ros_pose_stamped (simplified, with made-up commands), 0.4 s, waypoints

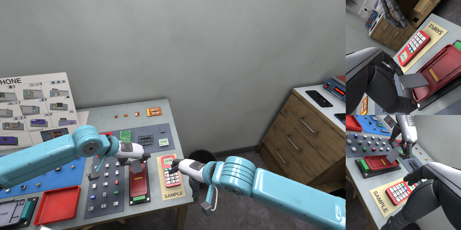R 348 51 908, -11 14 -98, 57 82 6, 96, tips 15 -12 123, 21 106 124, 4 106 125. L 392 242 883, 14 8 -99, -52 85 0, 18, tips 17 -23 107, 17 -67 108, 6 -45 62. Base. Camera 119 22 1455, 68 19 -71, 27 -96 0
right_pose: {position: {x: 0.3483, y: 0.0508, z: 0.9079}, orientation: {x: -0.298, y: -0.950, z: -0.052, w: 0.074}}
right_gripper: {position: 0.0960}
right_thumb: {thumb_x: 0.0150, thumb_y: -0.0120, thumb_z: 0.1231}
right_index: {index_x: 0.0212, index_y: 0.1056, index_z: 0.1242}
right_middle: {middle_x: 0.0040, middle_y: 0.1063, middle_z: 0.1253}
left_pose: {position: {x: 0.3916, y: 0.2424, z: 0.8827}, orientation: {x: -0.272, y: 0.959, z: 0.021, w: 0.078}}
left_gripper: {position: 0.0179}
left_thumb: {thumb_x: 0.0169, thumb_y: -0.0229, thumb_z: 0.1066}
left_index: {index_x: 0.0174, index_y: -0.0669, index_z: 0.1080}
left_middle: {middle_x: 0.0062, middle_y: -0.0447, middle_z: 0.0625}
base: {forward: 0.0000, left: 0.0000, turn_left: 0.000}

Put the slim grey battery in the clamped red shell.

left_pose: {position: {x: 0.3837, y: 0.2374, z: 0.8856}, orientation: {x: -0.223, y: 0.950, z: 0.059, w: 0.212}}
left_gripper: {position: 0.0027}
left_thumb: {thumb_x: 0.0170, thumb_y: -0.0250, thumb_z: 0.1057}
left_index: {index_x: 0.0183, index_y: -0.0612, index_z: 0.1059}
left_middle: {middle_x: 0.0061, middle_y: -0.0447, middle_z: 0.0624}
base: {forward: 0.0001, left: 0.0000, turn_left: 0.000}
